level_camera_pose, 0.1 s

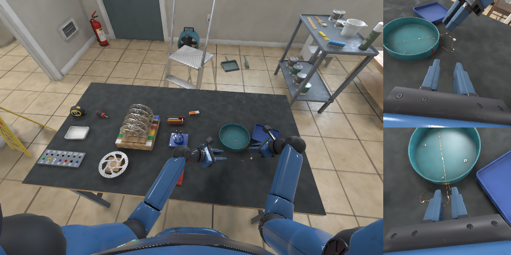R 315 760 426, -39 83 41, 73 0 68, 20. L 143 735 370, 82 53 23, 27 0 -96, 30. Base. Camera 1611, 0 81 59, 100 0 0
R579690357461583541573500568020 L536684342582553523527500404030 B500500500

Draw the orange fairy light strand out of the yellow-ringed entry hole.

R578693357461582542573500568020
